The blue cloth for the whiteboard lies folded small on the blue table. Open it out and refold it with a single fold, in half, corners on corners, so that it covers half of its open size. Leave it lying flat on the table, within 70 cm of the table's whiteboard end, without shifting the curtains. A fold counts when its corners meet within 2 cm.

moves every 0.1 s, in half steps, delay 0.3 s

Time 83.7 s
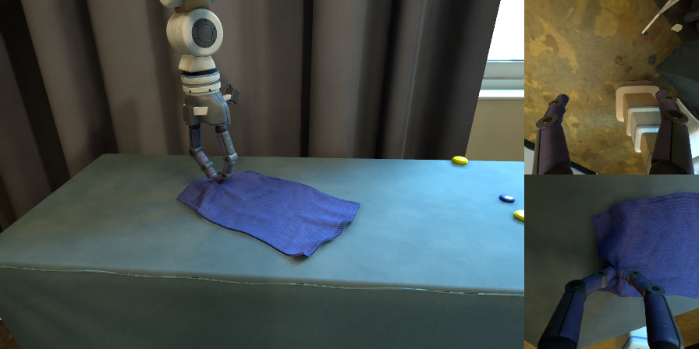C525 R477570398504600499582496443000t500498645i500514646e495478354 L289524301500600500578500563126t500575646i500426647e334465258

R541440471e572458480
R547446466500502503500e560462481
R550456464498504501500
R556466462
R561480458498502501500
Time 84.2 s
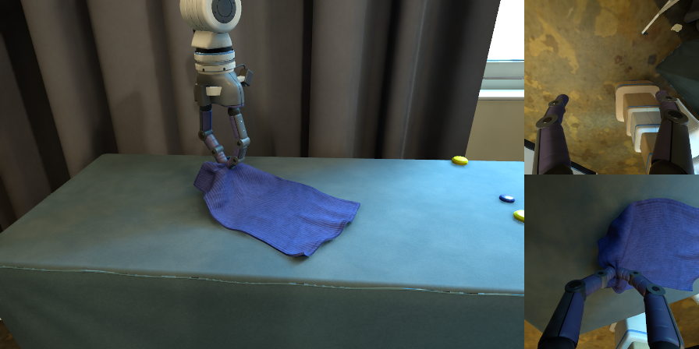C525 R484560394501600501581500441000t500498645i500514646e508471351 L289524301500600500578500563126t500575646i500426647e334465258

R560490460500502500500
R555498463500504500500
R545504470
R526504481
R510500490
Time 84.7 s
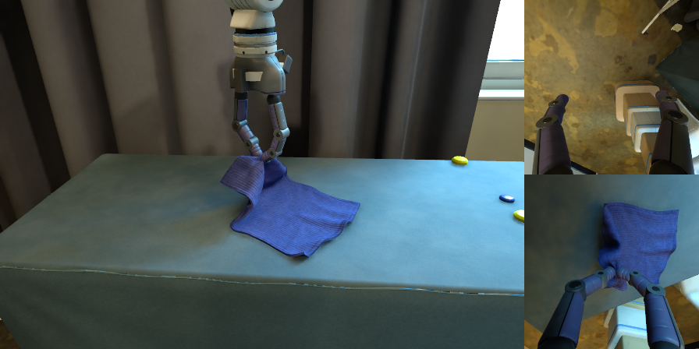C525 R499554384500600501579500439000t500498645i500514646e525467343 L289524301500600500578500563126t500575646i500426647e334465258

hold
hold
hold
hold
R499496498
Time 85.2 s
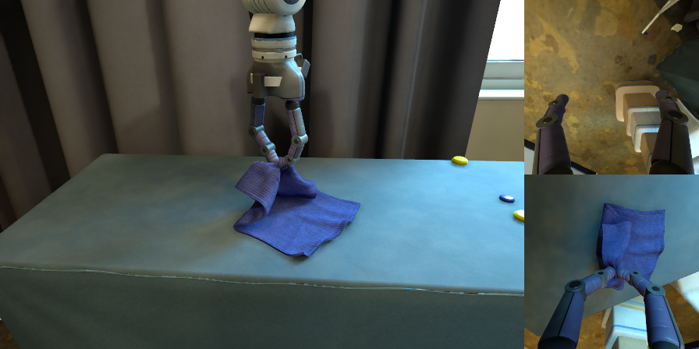C525 R504556381500600500579500438000t500498645i500514646e530466339 L289524301500600500578500563126t500575646i500426647e334465258

hold
R499496498
hold
hold
hold
R515516494
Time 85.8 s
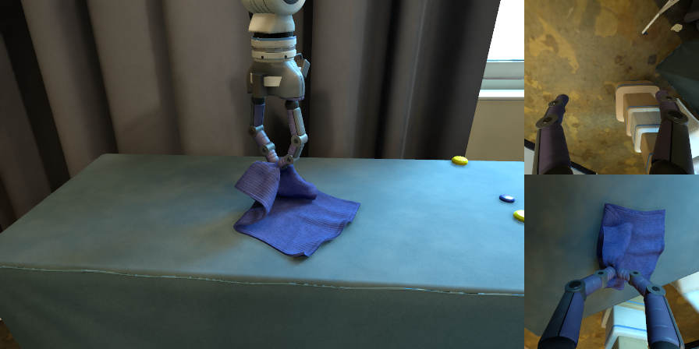C525 R504556381500600500579500438000t500498645i500514646e530466339 L289524301500600500578500563126t500575646i500426647e334465258

R531534488
R536542484
R532544482
R524542482
R520538483
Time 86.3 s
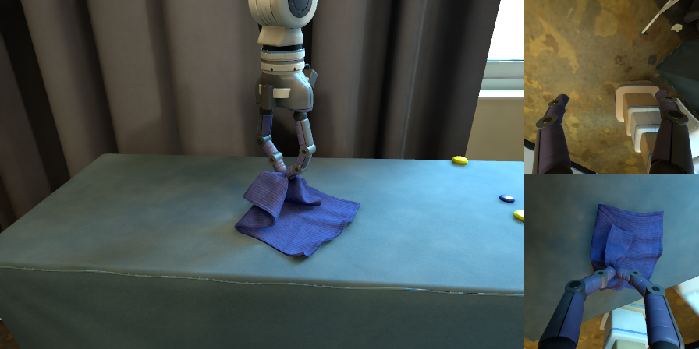C525 R508561380500600500579500438000t500498645i500514646e531467338 L289524301500600500578500563126t500575646i500426647e334465258

R513530488
R509526491
R504514495
hold
hold
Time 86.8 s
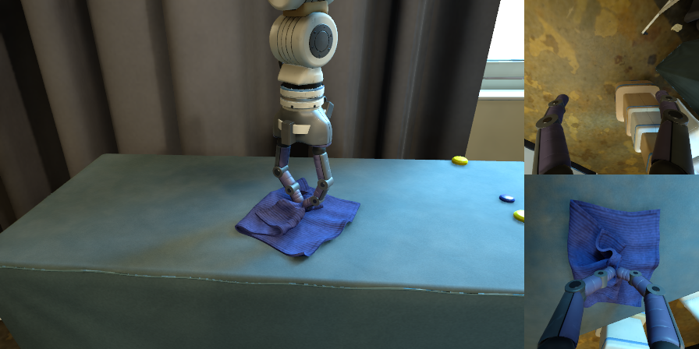C525 R514572377500600500579500438000t500498645i500514646e532469337 L289524301500600500578500563126t500575646i500426647e334465258

R500496497
R499492498
R489472505
R478452514
R470442519
R463444524
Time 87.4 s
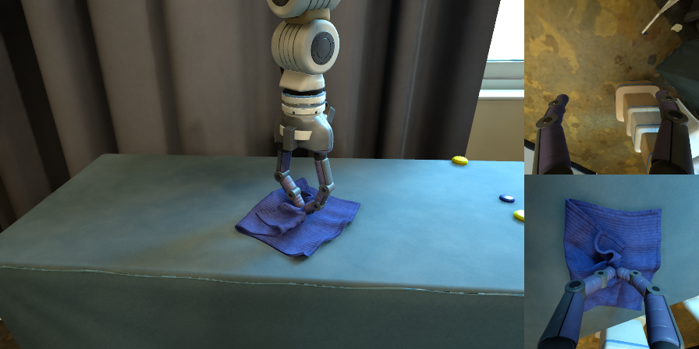C525 R514573377500600500579500438000t500498645i500514646e532469337 L289524301500600500578500563126t500575646i500426647e334465258

R459452529
R456460532
R451474535
R450490536
R452504532
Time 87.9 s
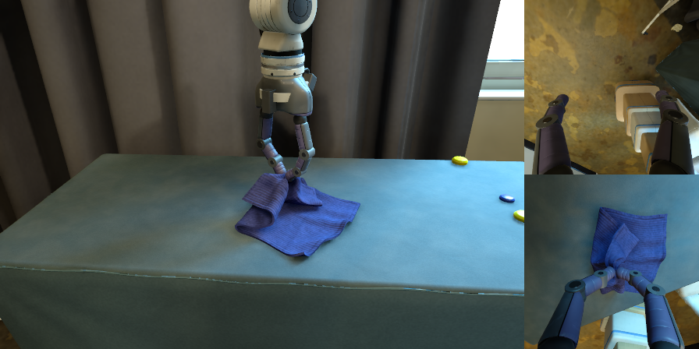C525 R506560383500600500579500438000t500498645i500514646e528468340 L289524301500600500578500563126t500575646i500426647e334465258

R460512526
R478508514
hold
hold
hold
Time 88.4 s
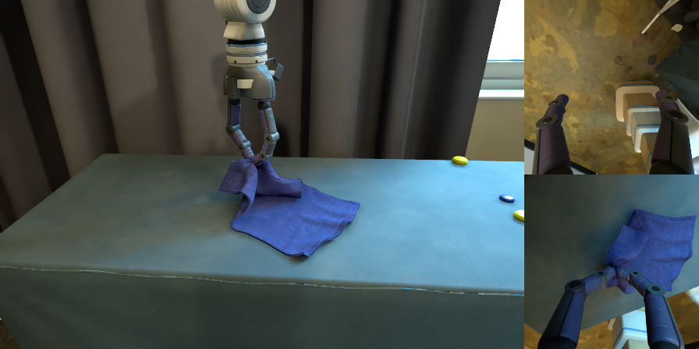C525 R494559393500600500579500438000t500498645i500514646e516470348 L289524301500600500578500563126t500575646i500426647e334465258

hold
hold
hold
hold
R499500506
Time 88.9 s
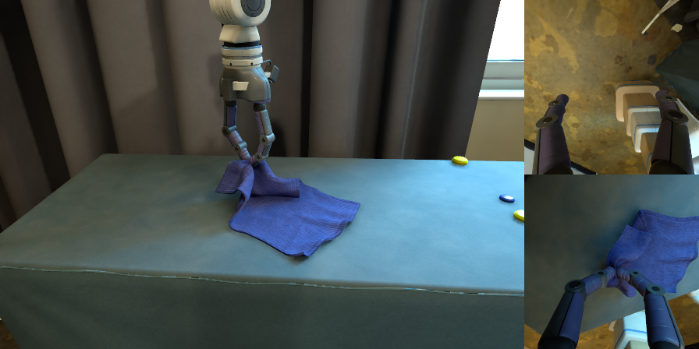C525 R493560393500600500579500438000t500498645i500514646e515470349 L289524301500600500578500563126t500575646i500426647e334465258

R496504515502500499500e471500514
R495506521
R496502518503500498500
R499500508
R500498500
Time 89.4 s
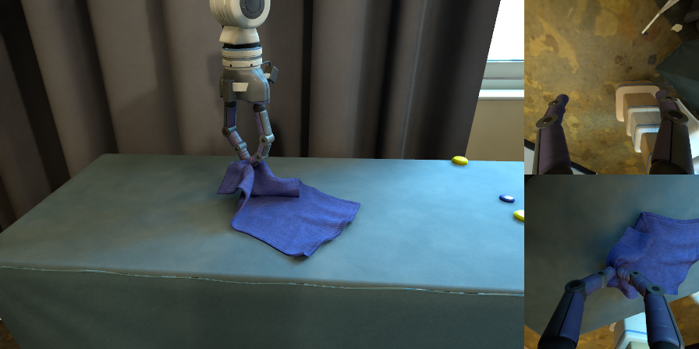C525 R492560395500600500579500438000t500498645i500514646e512470350 L289524301500600500578500563126t500575646i500426647e334465258

hold
hold
hold
hold
R497496482498502501500
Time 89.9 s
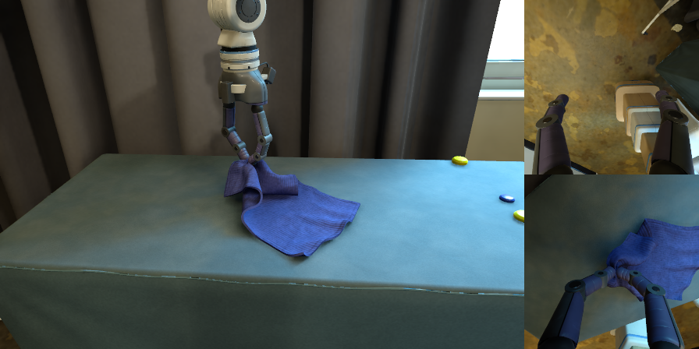C525 R492561398501600501579500438000t500498645i500514646e509471351 L289524301500600500578500563126t500575646i500426647e334465258

R495498469497502502500
R503496463
R511494467
R509496479
hold
hold
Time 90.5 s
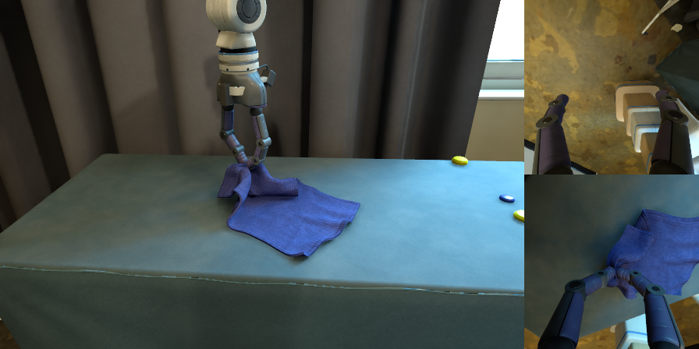C525 R492561394500600500578500438000t500498645i500514646e513470349 L289524301500600500578500563126t500575646i500426647e334465258

hold
hold
hold
hold
hold
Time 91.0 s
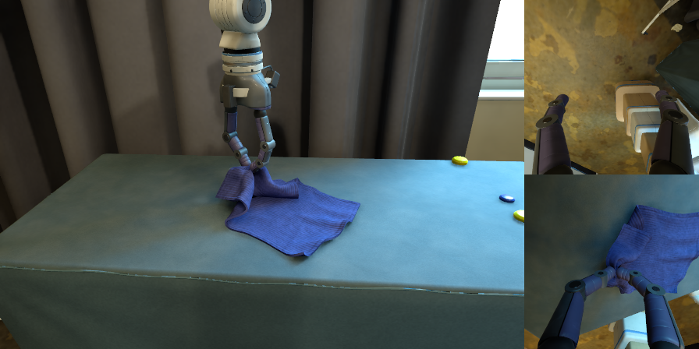C525 R493561392500600500578500438000t500498645i500514646e516470348 L289524301500600500578500563126t500575646i500426647e334465258

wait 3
R504496495
R518494484
R533492474
R541494468
R541498465
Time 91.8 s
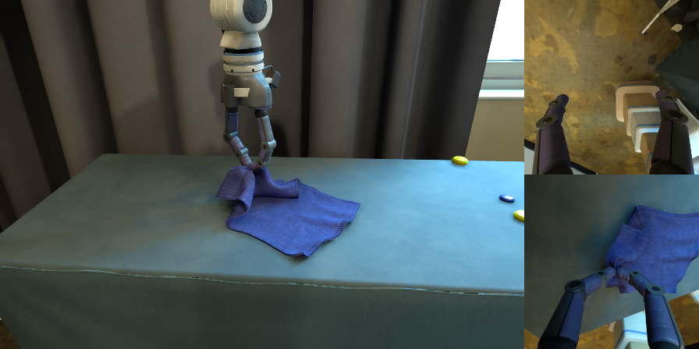C525 R494561391500600500578500438000t500498645i500514646e516470348 L289524301500600500578500563126t500575646i500426647e334465258

R541504465
R540510466
R538516470
R533524474
R526528479
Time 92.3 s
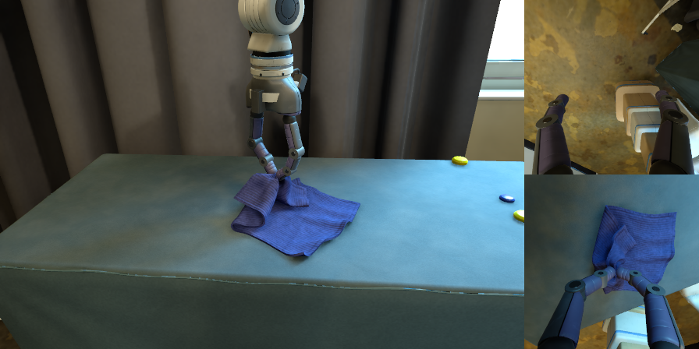C525 R505562383500600500578500438000t500498645i500514646e526468341 L289524301500600500578500563126t500575646i500426647e334465258

R517530483
R512528486
R509526489
R505514494
hold
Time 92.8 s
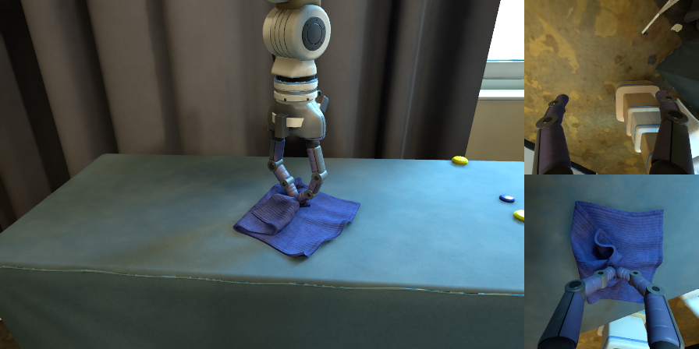C525 R512570378500600500578500438000t500498645i500514646e531469338 L289524301500600500578500563126t500575646i500426647e334465258

hold
Rt500529479i500456470
Rt500520486i500465480
Rt500502496i500484494
Rt500488500i500500501
Rt500487501i500503501
Rt500488501i500506501
Rt500495501i500504501
